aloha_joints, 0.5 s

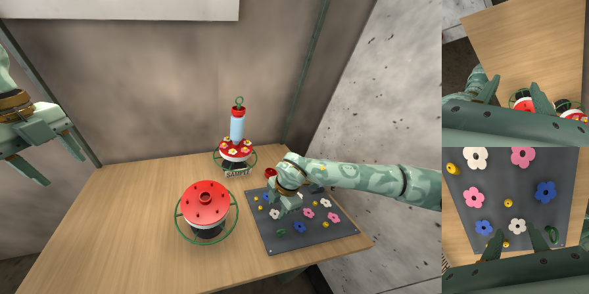R joints 85 45 -97 110 -133 94 -69, 442 -201 40, 1 -1 -100, -95 -31 -1, 47. L joints 128 72 -95 119 -119 134 -108, 379 337 316, 2 -1 -100, 95 -31 2, 60. Torso joints 320. Base. Head 0 38. Camera 159 0 541, 79 0 -61, 0 -100 0
[2.241, 1.253, -1.655, 2.073, -2.080, 2.332, -1.882, 0.54, 1.482, 0.794, -1.693, 1.917, -2.330, 1.639, -1.212, 0.42, 0.320, 0.000, 0.000, 0.000, 0.000, 0.661]

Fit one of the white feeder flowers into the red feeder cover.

[2.249, 1.251, -1.663, 2.068, -2.091, 2.345, -1.904, 0.54, 1.459, 0.793, -1.699, 1.917, -2.345, 1.620, -1.197, 0.42, 0.320, 0.000, 0.000, 0.000, -0.003, 0.661]
